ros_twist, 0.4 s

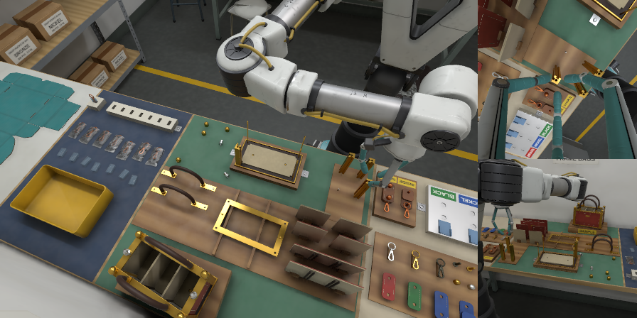R 344 53 129, 0 -1 -100, -99 -14 0, 29, tips 0 -21 199, 18 10 199, -18 11 199. Base. Camera 773 -84 740, -44 -28 -86, -49 87 -4

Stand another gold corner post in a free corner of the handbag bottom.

twist: {linear: {x: -0.001, y: -0.001, z: 0.000}, angular: {x: 0.00, y: 0.00, z: 0.00}}
gripper: {position: 0.029}
thumb: {thumb_x: 0.000, thumb_y: 0.000, thumb_z: 0.000}
index: {index_x: 0.000, index_y: 0.000, index_z: 0.000}
middle: {middle_x: 0.000, middle_y: 0.000, middle_z: 0.000}
cmd_vel: {linear: {x: 0.000, y: 0.000}, angular: {z: 0.000}}
